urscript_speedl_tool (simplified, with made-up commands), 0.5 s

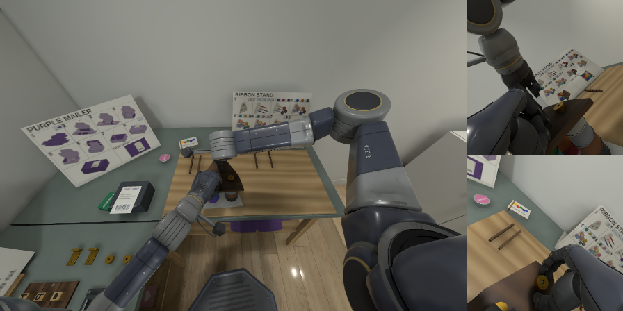R -53 480 398, 1 100 0, -14 0 99, 32, tips 14 23 124, 24 70 126, 7 70 126, -10 41 62, -21 39 57. L -54 488 316, 22 81 55, -29 59 -75, 0, tips 21 -44 80, 17 -51 125, 6 -44 75, -10 -40 66, -23 -38 59. Base. Camera 642, 0 73 68, 100 0 0

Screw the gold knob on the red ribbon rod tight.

right: speedl(in_tool([0.001, 0.001, -0.001, -0.02, 0.00, -0.12]), a=5)
right: rq_move(170)
right: set_thumb([0.000, 0.000, 0.000])
right: set_index([0.000, 0.000, 0.000])
right: set_middle([0.000, 0.000, 0.000])
right: set_ring([0.000, -0.001, 0.006])
right: set_little([0.001, -0.001, 0.004])
left: speedl(in_tool([0.001, -0.002, -0.001, 0.00, 0.00, 0.00]), a=5)
left: rq_move(255)
left: set_thumb([0.000, 0.000, 0.000])
left: set_index([0.000, 0.000, 0.000])
left: set_middle([0.000, 0.000, 0.000])
left: set_ring([0.000, 0.000, 0.000])
left: set_little([0.000, 0.000, 0.000])
set_base([0.000, 0.000, 0.000])
